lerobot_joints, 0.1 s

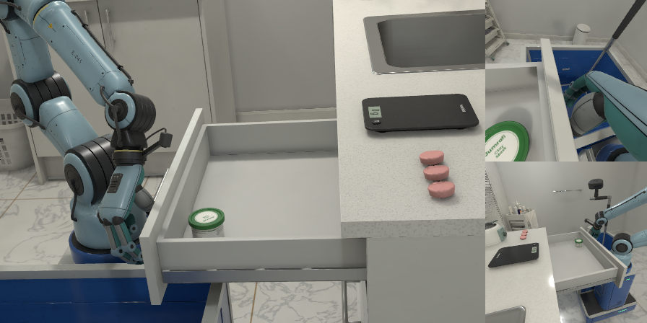R joints 131 -61 49 134 -35 44 113, 28 -155 9, -1 -36 -93, -82 54 -20, 30, tips 15 34 147, 28 82 149, 8 82 150, -12 48 78, -26 46 70. Camera -1082 -517 724, 89 14 -43, 11 -99 -9
{"j1.pos": 131.2, "j2.pos": -60.8, "j3.pos": 48.9, "j4.pos": 134.3, "j5.pos": -35.0, "j6.pos": 44.1, "j7.pos": 112.7, "grip.pos": 27, "thumb_x.pos": 15.0, "thumb_y.pos": 33.7, "thumb_z.pos": 147.0, "index_x.pos": 28.3, "index_y.pos": 81.6, "index_z.pos": 148.8, "middle_x.pos": 7.6, "middle_y.pos": 82.0, "middle_z.pos": 149.5, "ring_x.pos": -11.9, "ring_y.pos": 47.9, "ring_z.pos": 78.4, "little_x.pos": -25.6, "little_y.pos": 46.1, "little_z.pos": 70.4}

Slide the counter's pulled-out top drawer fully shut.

{"j1.pos": 123.0, "j2.pos": -61.2, "j3.pos": 54.2, "j4.pos": 130.7, "j5.pos": -40.8, "j6.pos": 41.2, "j7.pos": 121.8, "grip.pos": 31, "thumb_x.pos": 18.7, "thumb_y.pos": 29.1, "thumb_z.pos": 148.1, "index_x.pos": 28.3, "index_y.pos": 81.2, "index_z.pos": 148.9, "middle_x.pos": 7.1, "middle_y.pos": 82.0, "middle_z.pos": 149.5, "ring_x.pos": -11.9, "ring_y.pos": 48.1, "ring_z.pos": 78.7, "little_x.pos": -24.9, "little_y.pos": 46.8, "little_z.pos": 69.7}
